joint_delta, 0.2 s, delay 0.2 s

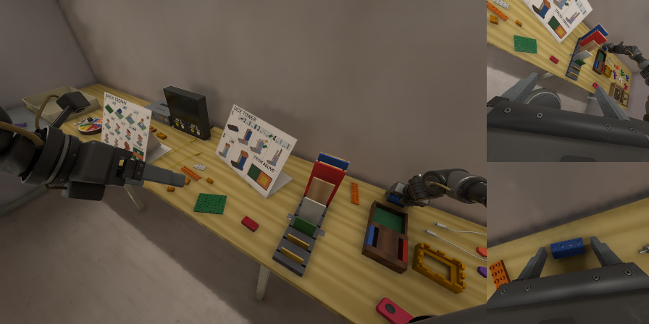R joints 58 70 -91 60 -32 -15 -53, 505 -767 32, 37 -40 -84, -74 -68 0, 84. L joints 163 29 -147 144 -5 3 -9, 383 98 449, 30 -60 -74, -51 -76 41, 110. Torso joints 776. Base. Camera 132 -15 699, 73 -13 -67, -18 -98 0

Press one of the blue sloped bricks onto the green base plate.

R490487498477513510497500 B500500500
